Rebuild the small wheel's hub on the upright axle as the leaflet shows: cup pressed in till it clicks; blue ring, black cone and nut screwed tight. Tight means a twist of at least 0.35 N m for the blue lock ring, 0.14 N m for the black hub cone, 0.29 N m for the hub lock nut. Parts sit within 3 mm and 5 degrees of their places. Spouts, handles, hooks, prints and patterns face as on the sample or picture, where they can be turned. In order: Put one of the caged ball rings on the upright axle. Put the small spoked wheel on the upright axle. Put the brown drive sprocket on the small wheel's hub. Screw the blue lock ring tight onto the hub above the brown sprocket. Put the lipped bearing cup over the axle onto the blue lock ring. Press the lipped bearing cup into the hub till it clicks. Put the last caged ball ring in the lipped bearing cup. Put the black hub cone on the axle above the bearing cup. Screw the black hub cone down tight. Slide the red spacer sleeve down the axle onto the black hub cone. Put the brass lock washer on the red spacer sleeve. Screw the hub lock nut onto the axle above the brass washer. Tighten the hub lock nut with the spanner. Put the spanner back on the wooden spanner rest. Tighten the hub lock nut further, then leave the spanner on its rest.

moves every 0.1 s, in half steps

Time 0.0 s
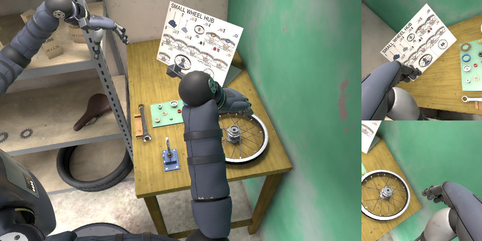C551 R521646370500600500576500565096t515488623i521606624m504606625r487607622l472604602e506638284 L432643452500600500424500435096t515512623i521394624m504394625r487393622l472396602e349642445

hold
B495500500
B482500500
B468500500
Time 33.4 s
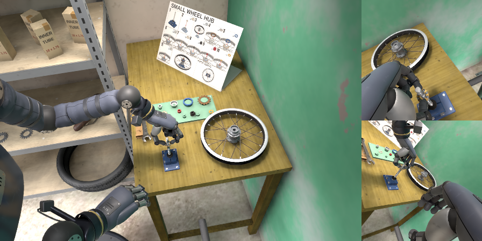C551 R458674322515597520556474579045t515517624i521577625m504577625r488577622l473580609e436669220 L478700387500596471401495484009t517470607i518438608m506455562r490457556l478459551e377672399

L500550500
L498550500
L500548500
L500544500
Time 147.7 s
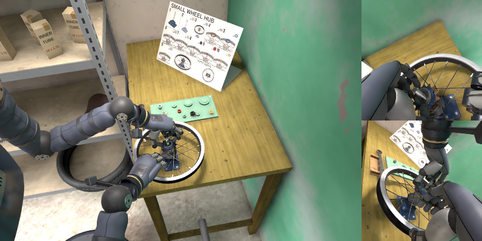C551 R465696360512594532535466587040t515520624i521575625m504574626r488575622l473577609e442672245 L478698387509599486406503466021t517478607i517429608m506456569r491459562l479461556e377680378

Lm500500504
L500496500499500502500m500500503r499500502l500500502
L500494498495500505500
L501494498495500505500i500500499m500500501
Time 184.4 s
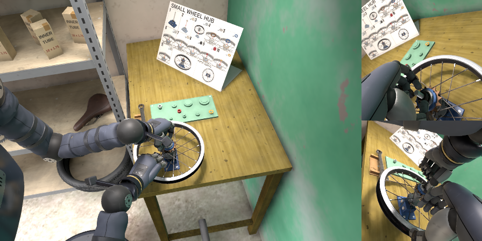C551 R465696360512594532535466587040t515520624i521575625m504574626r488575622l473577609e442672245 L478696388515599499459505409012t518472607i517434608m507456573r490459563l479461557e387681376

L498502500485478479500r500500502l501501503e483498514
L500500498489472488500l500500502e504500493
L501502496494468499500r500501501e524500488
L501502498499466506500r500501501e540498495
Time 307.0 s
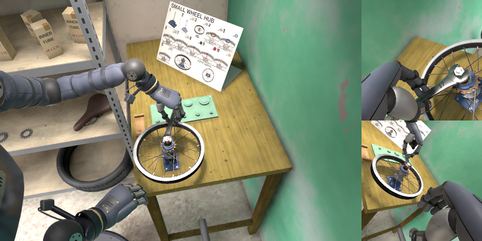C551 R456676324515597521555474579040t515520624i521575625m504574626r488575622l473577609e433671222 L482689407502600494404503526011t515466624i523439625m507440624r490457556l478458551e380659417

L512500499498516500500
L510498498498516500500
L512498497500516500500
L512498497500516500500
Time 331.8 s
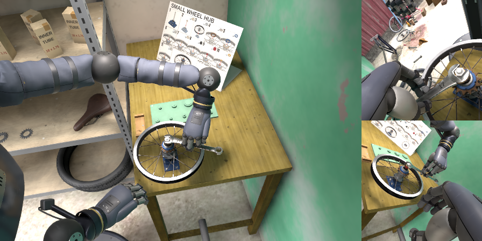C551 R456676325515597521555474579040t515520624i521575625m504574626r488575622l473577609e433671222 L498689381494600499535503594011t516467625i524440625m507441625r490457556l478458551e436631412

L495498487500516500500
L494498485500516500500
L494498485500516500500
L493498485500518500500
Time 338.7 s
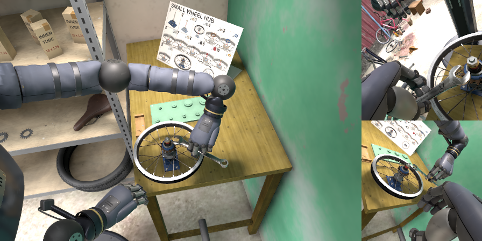C551 R456676325515597521555474579040t515520624i521575625m504574626r488575622l473577609e433671222 L504689377494600501547502588012t515467625i524440625m506439626r490457556l478458551e446629400

L511500530502466500500
L509498531501466498500
L503498532500466498500t502489497i499505499
L501498533500466500500
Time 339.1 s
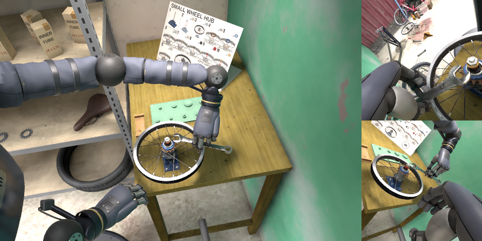C551 R456676325515597521555474579040t515520624i521575625m504574626r488575622l473577609e433671222 L506689384495600500523501597013t515467625i524439626m506439626r490457556l478458551e442629407

L499498533500466500500
L499498531500466500500
L497498530500470500500
L495498524500474498500
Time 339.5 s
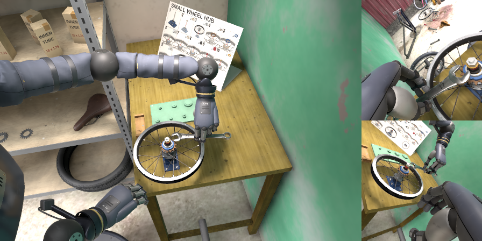C551 R456676325515597521555474579040t515520624i521575625m504574626r488575622l473577609e433671222 L505689390494600499499501600013t515467625i524439626m506439626r490457556l478458551e435630413

L496498517500480498500
L497498513500486500500
hold
L500498502
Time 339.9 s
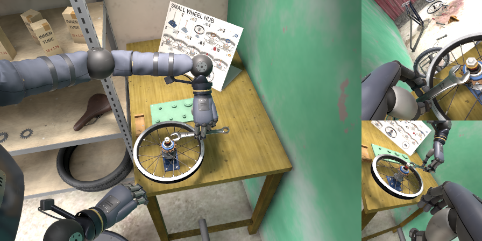C551 R456676325515597521555474579040t515520624i521575625m504574626r488575622l473577609e433671222 L505689393495600498490501599013t515467625i524439626m506439626r490457556l478458551e431631417

hold
hold
L489500498500496500500
L479500499500492500500
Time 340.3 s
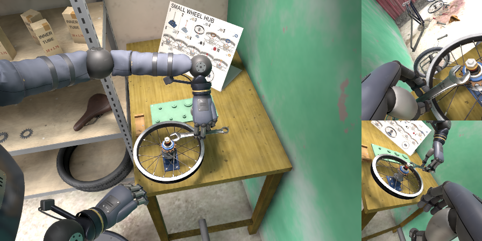C551 R456676325515597521555474579040t515520624i521575625m504574626r488575622l473577609e433671222 L504689393495600498488501599013t515467625i524439626m506439626r490457556l478458551e430631417

L477498497
L478496493498498500500e479496517
L479498490
L481498490
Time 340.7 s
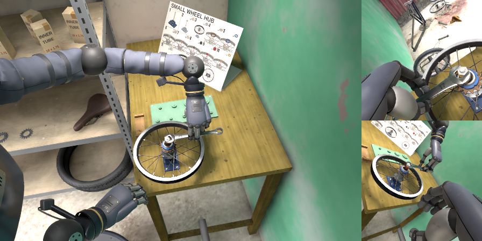C551 R456676325515597521555474579040t515520624i521575625m504574626r488575622l473577609e433671222 L499689391495600498486502599013t515467625i524439626m506439626r490457556l478458551e425631422

L488498494
hold
hold
hold
hold
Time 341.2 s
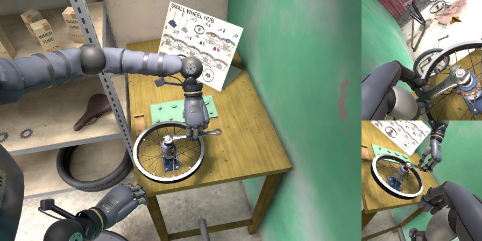C551 R456676325515597521555474579040t515520624i521575625m504574626r488575622l473577609e433671222 L498689391495600497486502599012t515467625i524439626m506439626r490457556l478458551e424632422

L499498496500504500500t502482494i499509497m499508496
L500498492500510500500t503473489i498514495m499513494
L502498489500516500500t504472488i497515494
L501498487500516500500t504471488m500513494
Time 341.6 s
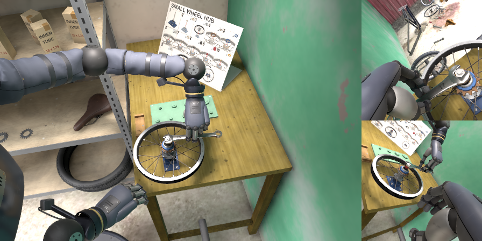C551 R456676325515597521555474579040t515520624i521575625m504574626r488575622l473577609e433671222 L498689389494600498494502600003t516462623i523443625m506444624r490457556l478458551e426632421

L501498485500516500500
L501502487500516500500t502484493i499508497
L502502489500516500500t502485493i499510497
L500502490500514500500t499506504i501500502m500499504r500503510l501503508
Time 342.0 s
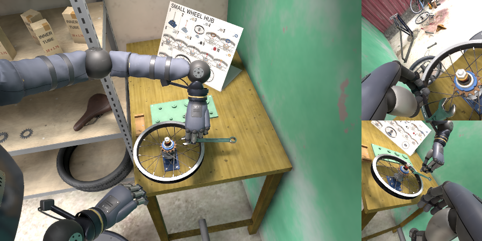C551 R456676325515597521555474579040t515520624i521575625m504574626r488575622l473577609e433671222 L499689386494600498507502600000t517453621i523445624m506448622r490457557l478458552e429632418

Lt498505504i501501502
Lt499503503i500504501m500501503
Lt500496499i499505499m500502499r500500502
Lt501483493i497511495m499509495r500499498l500499498
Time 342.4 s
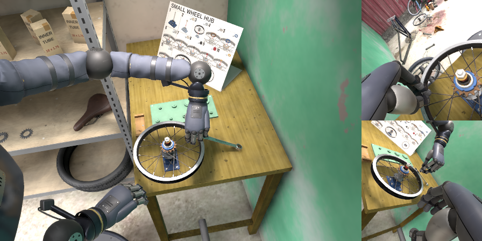C551 R456676325515597521555474579040t515520624i521575625m504574626r488575622l473577609e433671222 L498689386494600498508502600000t516456624i524448626m506449625r490460566l479461559e430632417

L500500498500502500500t501486494i498508496m500507496r500500497l501500497
L499500496500506500500t500492497i499505498m500504498r500500497l501500497
L501500494500508500500t500498499i500503499m500501500r500500497l501500498
L500500492500510500500i500502499r500500497l500500498
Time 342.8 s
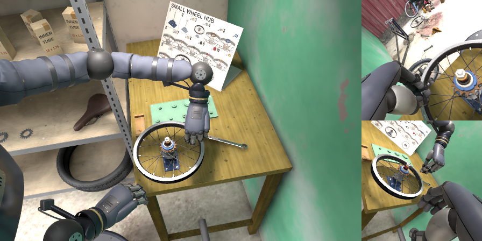C551 R456676325515597521555474579040t515520624i521575625m504574626r488575622l473577609e433671222 L498689385494600499513502599000t516456624i524448626m506449625r490460562l480461556e431632417

L500500492500512500500r500499498l500499498
L498500492500512500500
L498500492500510500500l500499500
L498500492500508500500
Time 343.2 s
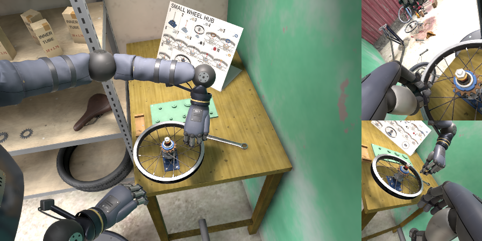C551 R456676325515597521555474579040t515520624i521575625m504574626r488575622l473577609e433671222 L498690383494600499521502598000t516456624i524448625m506449625r490459560l479460554e433632415

L499500494500508500500
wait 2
L500500500t500497499
hold
Li499502500
Lt499505501i501493502m500502498
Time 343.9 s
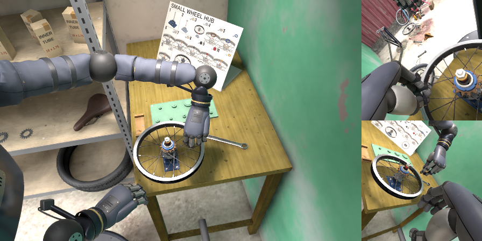C551 R456676325515597521555474579040t515520624i521575625m504574626r488575622l473577609e433671222 L498690383494600499524502597000t516456624i524447626m506449625r490459560l479460554e434632414

Lt498523504i500478504m499511483r500500501l500500501
Lt498536503i496462502m498512464r500500502l500500502
Lt500541500i493461498m500505460r499499503l501502503
Lt501532497i494474496m501496472r499499503l500501504
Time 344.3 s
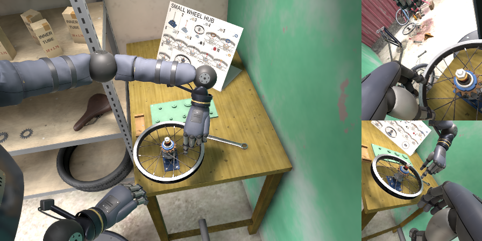C551 R456676325515597521555474579040t515520624i521575625m504574626r488575622l473577609e433671222 L498690383494600499524502597039t514490627i521410628m504462589r490459563l479460556e434632414

Lt501522495i494484495m502496487r500500502l500501503
Lt500511497r500500502
Lm500499497r500501501
Lt500497501i499500500m500499498r500501501
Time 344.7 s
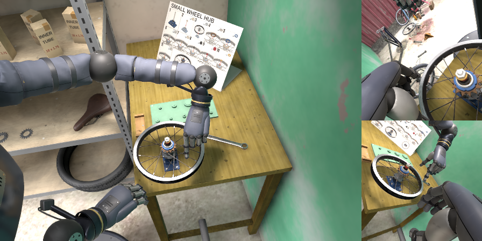C551 R456676325515597521555474579040t515520624i521575625m504574626r488575622l473577609e433671222 L498690383494600499524502597068t515511623i515398625m506457576r490459565l479461559e434632414

L504498501500494500500t500488501i500509500
L510498506500484498500t500485500i500511500
L514496509501474498500t500489497i500510496
L521494510501468498500t500491493i500511487
